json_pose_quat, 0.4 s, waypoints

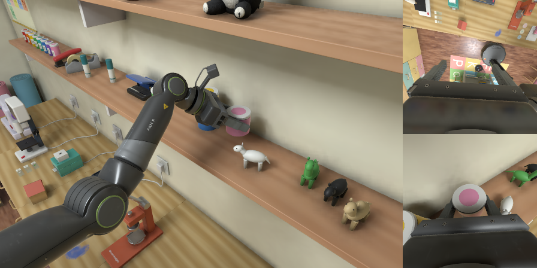R 849 -273 641, 67 -50 -54, -60 -80 0, 63. L 396 565 770, 0 0 -100, 0 -100 0, 110. Camera 320 -597 1034, 62 53 -58, 64 -77 -3
{"right": {"position": [0.849, -0.273, 0.641], "rotation": [0.151, 0.833, -0.277, 0.455], "gripper": 0.063}, "left": {"position": [0.396, 0.565, 0.770], "rotation": [0.001, 1.000, 0.000, -0.001], "gripper": 0.110}}

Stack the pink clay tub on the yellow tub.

{"right": {"position": [0.851, -0.227, 0.720], "rotation": [0.080, 0.866, -0.145, 0.471], "gripper": 0.060}, "left": {"position": [0.395, 0.564, 0.770], "rotation": [0.001, 1.000, 0.000, 0.000]}}
